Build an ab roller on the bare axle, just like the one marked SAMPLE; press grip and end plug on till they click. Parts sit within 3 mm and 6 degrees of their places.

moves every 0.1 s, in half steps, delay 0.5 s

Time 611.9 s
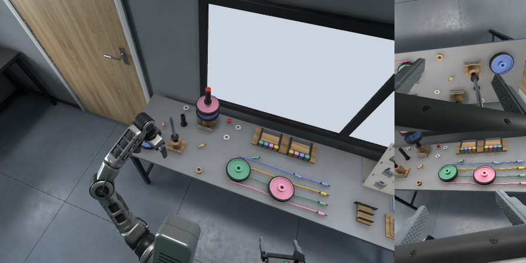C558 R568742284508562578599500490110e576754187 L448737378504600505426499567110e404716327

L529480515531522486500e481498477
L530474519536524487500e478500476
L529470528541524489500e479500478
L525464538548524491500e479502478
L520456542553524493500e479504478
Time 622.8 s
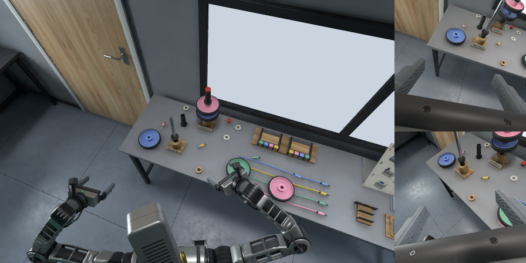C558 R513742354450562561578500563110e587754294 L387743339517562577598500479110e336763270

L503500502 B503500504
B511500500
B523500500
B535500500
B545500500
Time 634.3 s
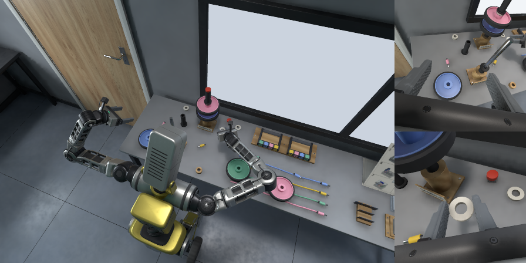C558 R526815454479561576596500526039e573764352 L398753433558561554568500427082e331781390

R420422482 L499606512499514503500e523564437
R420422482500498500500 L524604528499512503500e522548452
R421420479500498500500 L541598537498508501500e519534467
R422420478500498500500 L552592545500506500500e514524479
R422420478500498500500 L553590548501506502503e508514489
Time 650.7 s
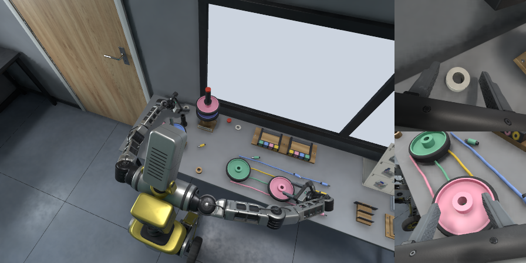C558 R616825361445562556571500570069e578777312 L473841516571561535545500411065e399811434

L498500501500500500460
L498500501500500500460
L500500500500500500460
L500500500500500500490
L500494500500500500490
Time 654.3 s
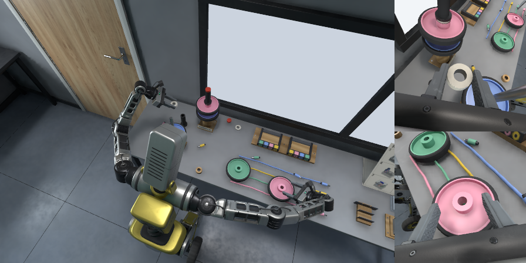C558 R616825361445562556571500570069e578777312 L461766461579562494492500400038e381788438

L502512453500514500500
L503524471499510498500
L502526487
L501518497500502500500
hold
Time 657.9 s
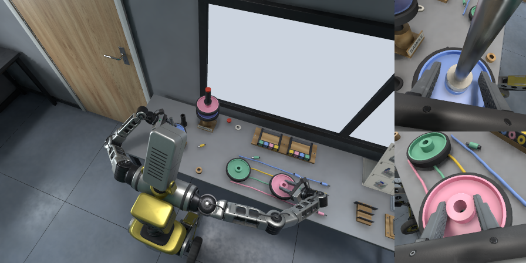C558 R611826366445562556571500570043e577778306 L459799439577561483479500402062e366811424

R479454520 L452468517
R464462535500498500500 L451470527500500500503
R448464551 L458480543
R435460565503496501500 L469492560498500501495
R428458573 L483508573
R426458577500498500500 L495520583
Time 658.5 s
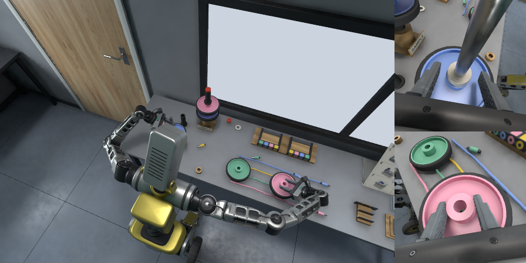C558 R610821367445562556571500570043e576778304 L455795440577561483479500402062e363808423

R424456578500498500500 L504530591
R423456576 L513538595
R425458575501496502500 L526550590
R426458577 L540560578503498501503
R424458578e507476546 L551568561
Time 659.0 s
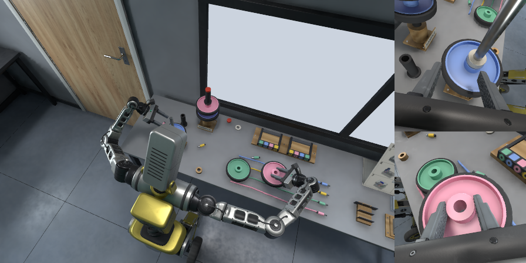C558 R594811383444561555570500572043e575778301 L447793455577561483478499402060e365805426

R422456574500498500500e507468551 L556570545
R422454570502496499500e505470552 L549558532500496500500
R418454567500496500500 L536542521500496500503
R415452562501496502500 L519522510502498499495
R411450555501494502500
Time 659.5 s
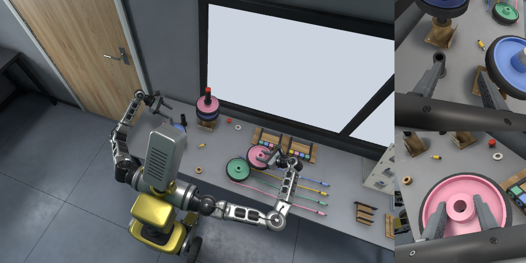C558 R574800404442561554568500573043e578774310 L453805477577562483478500402060e379806433

R409448547502494499500
R406446540502492499500
R402446533500492500500e485456549
R401446527501492502500
R399444519501490502500
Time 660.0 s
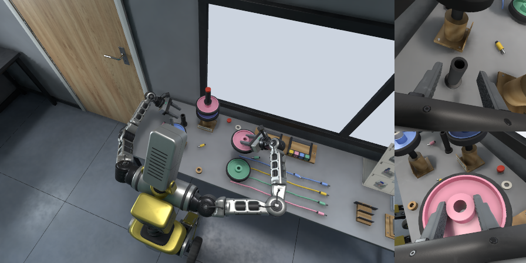C558 R553788422440561551565500576043e578766325 L463816483577561484480500402058e386808434

R400444513500490500500
R399444511500490500500
R399444511500490500500
R399444511501490502500e460452549
R397444512501490502500
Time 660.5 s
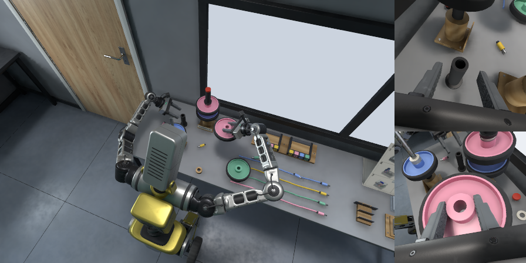C558 R529775431437562548560500580043e576757336 L463816483577561484480500402058e386808434

R399444511503490501500
R399446511502490499500
R394458510500490500500
R389472510501490502500
R394488510501492502500e441472543
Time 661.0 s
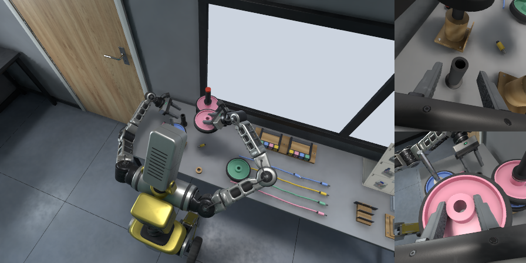C558 R500759436432562541552500586043e565744352 L463817483577561484480500402058e386808434

R402498508501494502500
R423508505500494500500
R449512503
R474518503
R488524499
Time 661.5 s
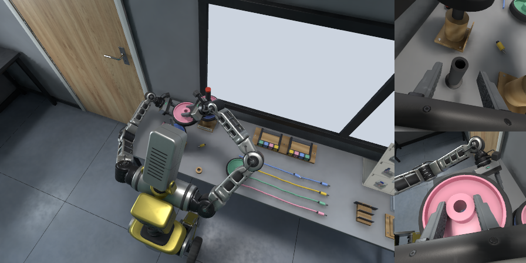C558 R471748439429561534543500590043e550735366 L463816483577561484480500402058e386808434

R496518500
hold
hold
R502506499
R502514499
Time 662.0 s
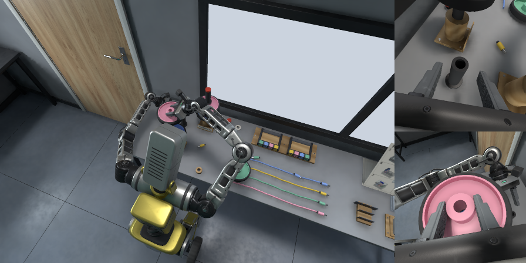C558 R456752440428562532541500591043e544734371 L463816483577561484480500402058e386808434

R502518499
R500518500
R500528500
R500542500
R502564499
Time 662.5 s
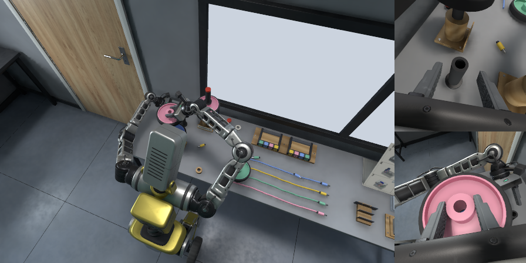C558 R456754440428562532540500591043e544735371 L463816483577561484480500402058e386808434

R502582499e514524509
R500590500e512526509
R500584500e508526511
R502568499e507522510
R502548499e505518509
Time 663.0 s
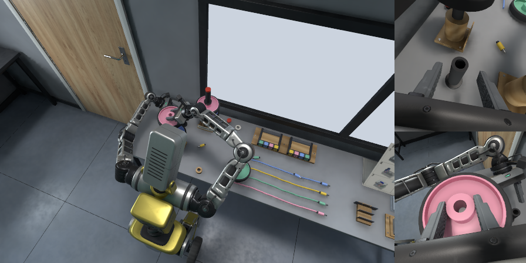C558 R456761440428562532541500591043e546737372 L463816483577561484480500402058e386808434

R500532500e501512506
R500522500500500500522e500508504
R500512500e501502502
hold
hold
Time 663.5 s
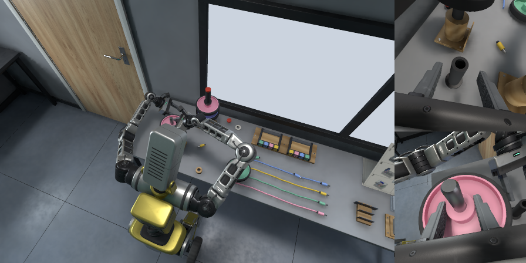C558 R456783440428561532540500591043e549743374 L463816483577561484480500402058e386808434

hold
hold
R516486491
R535474485
R556468481
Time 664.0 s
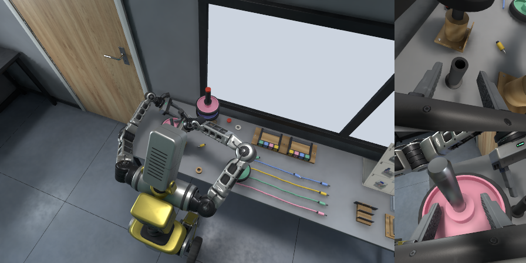C558 R456788440428561532540500591065e549745375 L463816483577561484480500402058e386808434

R569472485500502500500
R579488494500504500500
R583508505500506500500
R588526516500510500500
R595536524500512500500e535532468
R601542527497512499500e531532469
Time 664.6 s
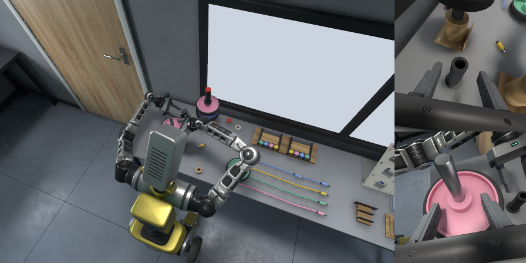C558 R464783437428561532541500591065e557746368 L463816483577561484480500402058e386808434

R602544529499514498500
R602546529500516500500
R602548529500516500500
R600548533500518500500
R599552535500520500500
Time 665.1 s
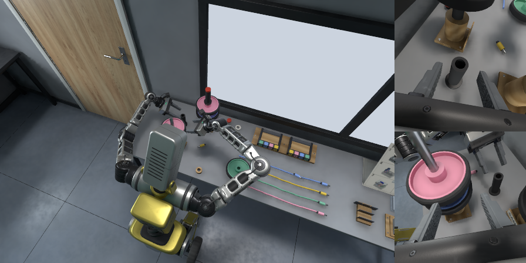C558 R488787440431561538548500588065e567754358 L463816483577561484480500402058e386808434

R596554539500524500500
R596558539500528500500
R593560541499530498500e503520501
R592564544499532498500e499520507
R588564545502534499500e497522515
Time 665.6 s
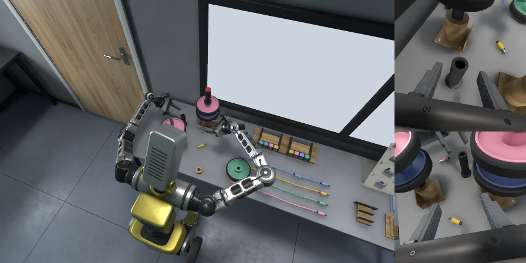C558 R515800448437561548561500580065e573764353 L463816483577561484480500402058e386808434

R587568546500536500500
R582568547500538500500
R577566545500538500500
R561554537502530499500
R545538528502522499500
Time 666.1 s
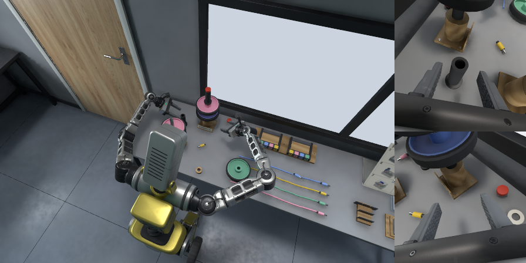C558 R538814457450562561577500563065e573769353 L463816483577561484480500402058e386808434

R524518514500512500500
hold
hold
R498500501
R499502503
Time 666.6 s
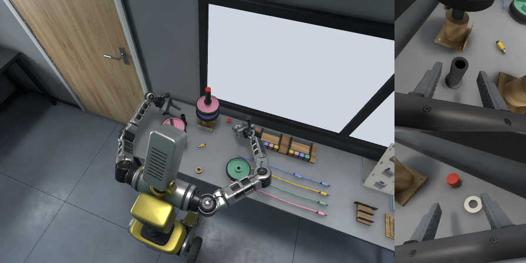C558 R560832469472561574594500535065e571778360 L463816483577561484480500402058e386808434

R497510511
R493520520
R490528524
R491530521
R496530514
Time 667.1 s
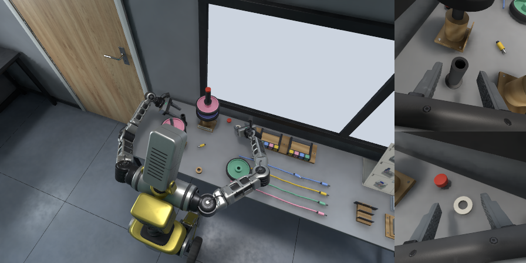C558 R562834470475561575595500532065e570778361 L463816483577561484480500402058e386808434

R498526505
R500522500
R500516500
hold
hold
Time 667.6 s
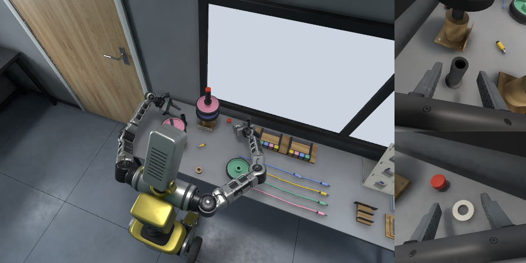C558 R560840475475561575595500532065e567784366 L463816483577561484480500402058e386808434

hold
R500500500500502500460
R500500500500502500460
R500500500500500500460
R500500500500500500490
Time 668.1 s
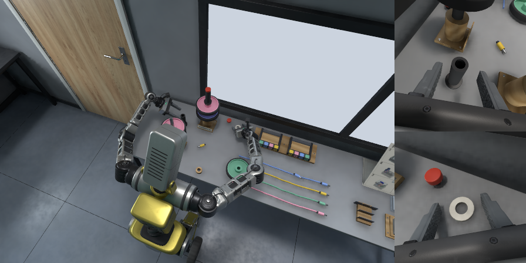C558 R560844475475561575595500532065e566786367 L463816483577561484480500402058e386808434

R500494500500500500490
R500482500500500500490
R500470500
R500460500
R500458500
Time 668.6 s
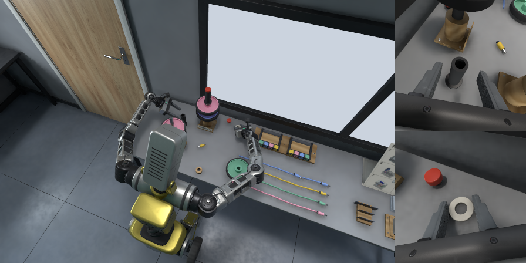C558 R560844475475561575595500531039e566786367 L463816483577561484480500402058e386808434

R500464500
R500476500
hold
hold
hold
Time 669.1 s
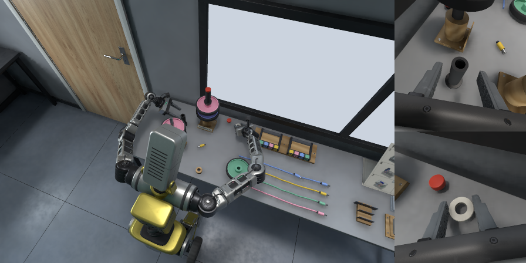C558 R560837475476561575595500531039e567781365 L463816483577561484480500402058e386808434

R497476499
R494452497
R480432488499498498500
R464424481500496500500e506434478
R452412474500494500500
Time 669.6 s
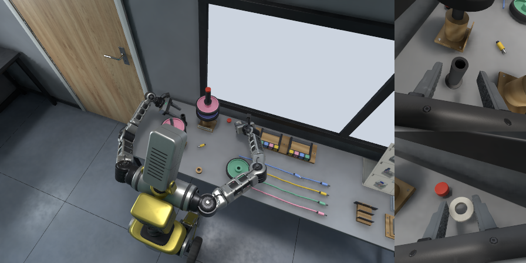C558 R560833475475561575595500531039e567779365 L463816483577561484480500402058e386808434

R447406470
R443406467500494500500
R440406469500494500500
R435410469498492501500
R428414468498492501500
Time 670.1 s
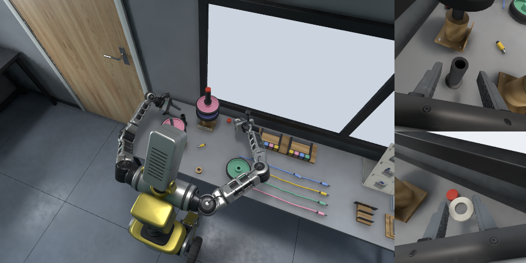C558 R555818472474561575595500532039e569764360 L463816483577561484480500402058e386808434

R421420468500490500500
R413426470500488500500e476448486
R407432471500486500500
R404438470500484500500
R400446470500482500500
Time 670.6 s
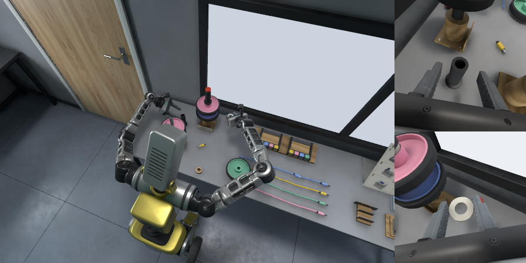C558 R540795465471561573593500537039e568750354 L463816483577561484480500402058e386808434

R396452472500482500500
R393454474500482500500
R392454472500482500500
R393456471500482500500
R395456470501482502500e460470515
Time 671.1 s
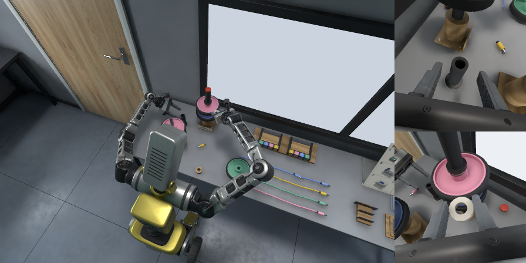C558 R515775456462561569588500548039e560736351 L463816483577561484480500402058e386808434

R397458474499482503500e457472517
R402460474500482500500e459476520
R406474474500482500500e462484523
R415488473501484502500
R432502480501486502500
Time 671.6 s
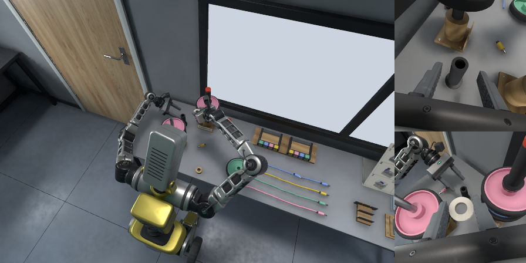C558 R486763449452562562579499562039e551727355 L463816483577561484480500402058e386808434

R451512485500490500500
R472524490500494500500
R488526495
R497518499
R500506500
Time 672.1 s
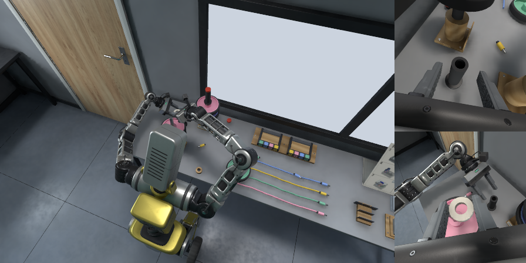C558 R463756443443562554569500572039e542723359 L463816483577561484480500402058e386808434

hold
hold
R500508500 L506516499
R500514500 L512536498
R500518500 L521554498
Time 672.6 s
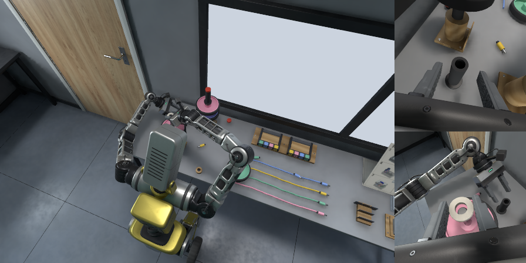C558 R456760441440561552565500576039e540723361 L463816483577561484480500402058e386808434

R500518500 L525564496
R502528499 L527570495
R500540500 L522570495e518530488
R500558500 L514556497e517524489
R500572500 L506540499
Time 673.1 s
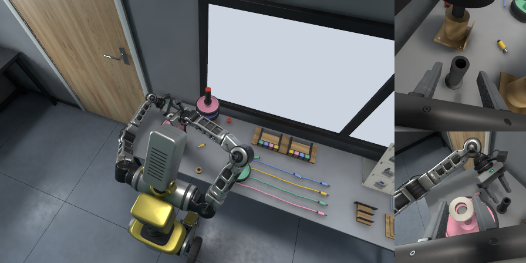C558 R456762441440561552565500576039e540723362 L464821483577561484480500402058e387811433

R500562500 L501528502
R500546500 L500520500501500502460
R502530499 L500510500501500502460
R502522499500500500523 L500504500500500500460
R500512500 L500502500500500500490
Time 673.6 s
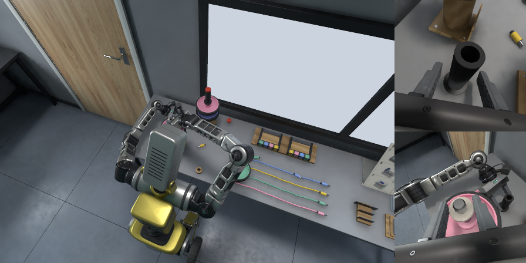C558 R456773440440561552565500576039e540724364 L470838482577561484480500402058e390817430

L500502500500500500490
L500502500500500500490
hold
hold
hold
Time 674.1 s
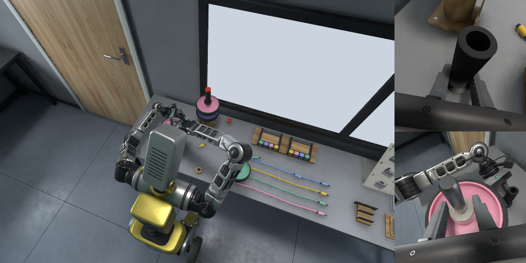C558 R456783440440561552565500576059e538725366 L470841482577562484480500402030e391818429

hold
L500500500
L500490500
L500476500
L500460500
L500454500
L500458500
L500468500
L500482500
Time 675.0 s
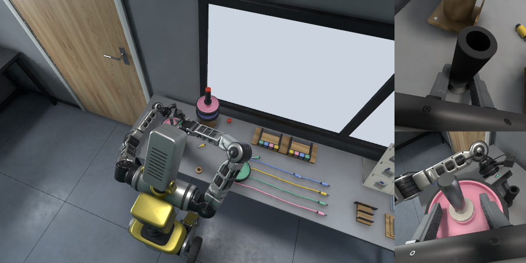C558 R456784440440561552565500576062e538725366 L470840482577562484480500402030e390817430

hold
hold
R514488488 L500478500
R531474477 L499452498500498500500
R547466470 L494420494500496500500
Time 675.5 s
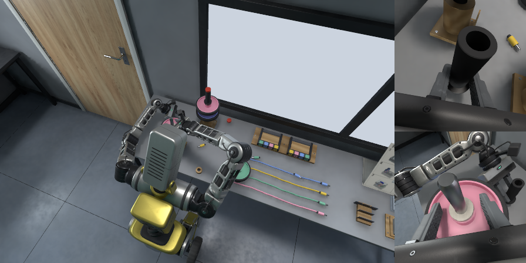C558 R456783440440561552565500576062e538725366 L470830482577562484480500402030e390814431

R558472473 L491400491500492500500
R569488488499502498500 L490390490500490500500
R575506505499506498503 L491386487500490500500
R583524523498508501500 L487386484499490498500e497462515
R589534534498508501495 L487388480499490498500
